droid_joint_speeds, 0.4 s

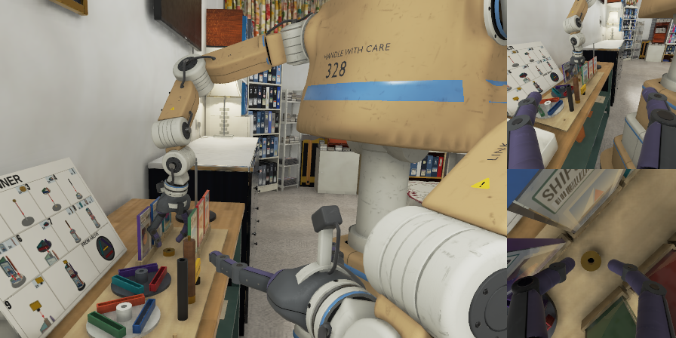R joints 72 41 -122 87 -54 -23 -50, 333 -416 852, 4 -26 -97, -99 -13 0, 42, tips 0 -30 146, 0 29 146. L joints 61 26 -101 38 -38 87 107, 382 136 1039, -26 -96 -7, -97 26 1, 126, tips 0 75 146, 0 -74 147. Torso joints 666. Base. Camera 632 473 1223, -53 -83 -18, -85 53 3

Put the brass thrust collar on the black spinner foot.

[-0.17, -0.12, -0.02, -0.28, 0.17, 0.05, -0.11, 0.66, 0.000, 0.000, 0.000, 0.000, 0.000, 0.000, 0.00, 0.00, 0.00, 0.00, 0.00, 0.00, 0.00, 0.00, 0.000, 0.000, 0.000, 0.000, 0.000, 0.000, 0.000, 0.000, 0.000, 0.000]
